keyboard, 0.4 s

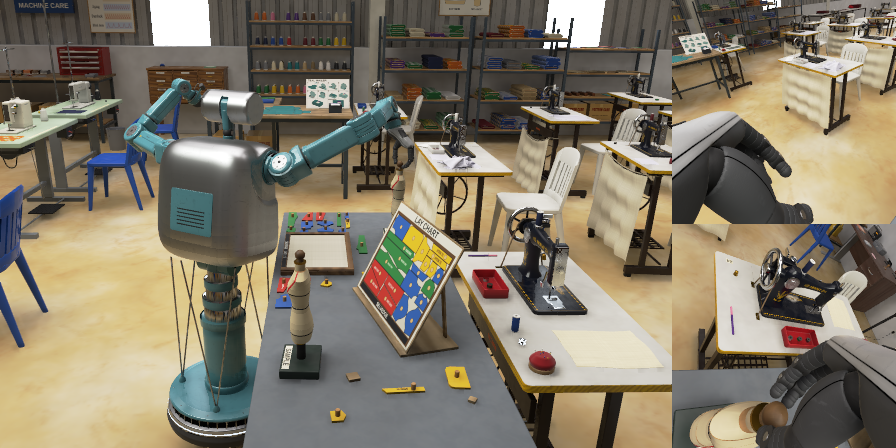R 256 539 2262, -14 98 13, 72 19 -67, 29, tips 15 25 124, 24 68 125, 6 69 125. L -504 444 2633, 55 82 -16, -27 0 -96, 19, tips 15 -23 124, 16 -71 125, 7 -43 74. Base. Camera 854, 0 33 94, 100 -1 0

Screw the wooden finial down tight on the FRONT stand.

R> d1 w3 q46 x1
